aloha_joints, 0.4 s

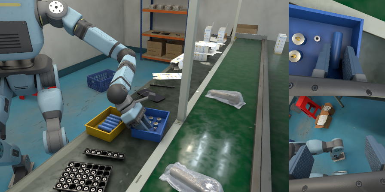R joints 43 22 -26 106 -82 90 -15, 537 -92 1036, -21 86 -47, 92 1 -39, 94. L joints 37 51 -42 86 -160 81 80, 668 570 778, 37 53 -76, 82 -57 0, 25. Torso joints 219. Camera 1285 362 1252, -85 27 -45, 30 95 2
[0.637, 0.896, -0.728, 1.495, -2.785, 1.407, 1.394, 0.27, 0.757, 0.389, -0.461, 1.852, -1.423, 1.563, -0.263, 1.00, 0.219]

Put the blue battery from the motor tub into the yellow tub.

[0.638, 0.896, -0.728, 1.496, -2.785, 1.408, 1.394, 0.12, 0.757, 0.389, -0.461, 1.853, -1.423, 1.563, -0.263, 1.00, 0.219]
